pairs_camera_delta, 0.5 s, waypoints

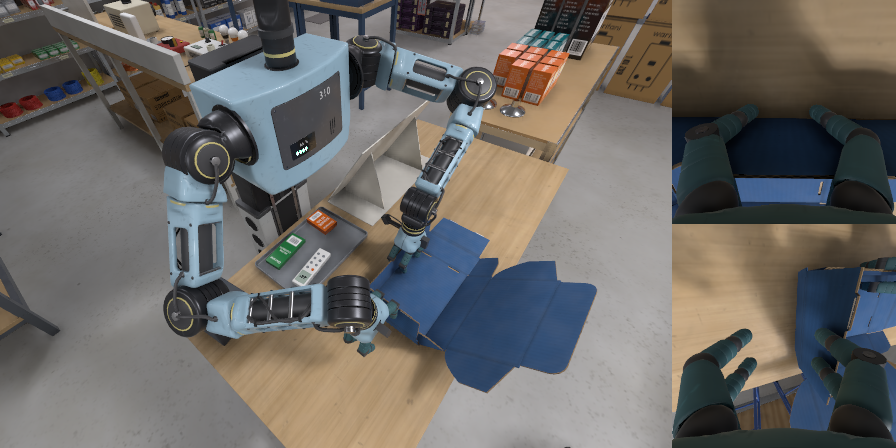R 82 213 665, 28 43 86, 60 -78 20, 65, tips 19 -41 131, 19 40 131, -19 40 131, -19 -40 132. L 199 98 905, 3 65 76, 66 -59 48, 52, tips 19 34 131, 19 -34 131, -19 -34 131, -19 34 131. Base. Camera 1566, -6 -67 -74

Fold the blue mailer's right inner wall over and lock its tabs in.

R: position x=+55 y=-41 z=+45 rotation rx=-13.8 ry=-5.6 rz=+6.8 grip=+4 thumb thumb_x=+0 thumb_y=-1 thumb_z=+0 index index_x=+0 index_y=+3 index_z=+0 middle middle_x=+0 middle_y=+6 middle_z=-1 ring ring_x=+0 ring_y=-2 ring_z=+0 | L: position x=+1 y=+6 z=+8 rotation rx=+0.9 ry=-0.9 rz=+0.8 grip=+1 thumb thumb_x=+0 thumb_y=+1 thumb_z=+0 index index_x=+0 index_y=+0 index_z=+1 middle middle_x=+0 middle_y=+5 middle_z=+0 ring ring_x=+0 ring_y=-10 ring_z=+0 | base forward=+0 left=+0 turn_left=+0.0
